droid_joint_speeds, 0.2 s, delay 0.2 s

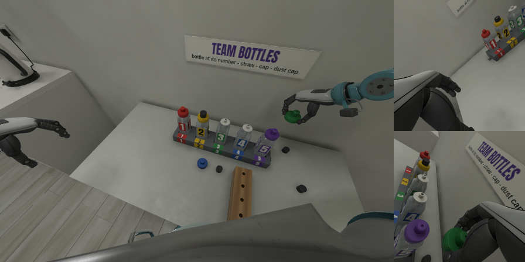R joints 80 97 -80 113 94 -46 -7, 418 -441 258, 3 1 -100, 93 36 3, 44, tips 14 15 124, 21 73 125, 4 75 126. L joints 113 96 -103 125 89 -58 5, 397 373 293, 0 0 -100, -90 43 0, 85, tips 15 3 124, 21 -97 125, 4 -97 125. Torso joints 351. Base. Camera 128 -13 620, 61 -11 -78, -18 -98 0

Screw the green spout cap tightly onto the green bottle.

[0.14, -0.52, -0.09, -0.07, 0.10, -0.15, -0.33, 0.70, 0.000, 0.000, 0.000, 0.000, 0.000, 0.000, 0.000, 0.000, 0.000, -0.01, 0.00, -0.02, -0.01, -0.01, 0.02, 0.00, 0.12, 0.000, 0.000, 0.000, 0.000, 0.000, 0.000, 0.000, 0.000, 0.000, 0.006, 0.000, 0.000, 0.00]
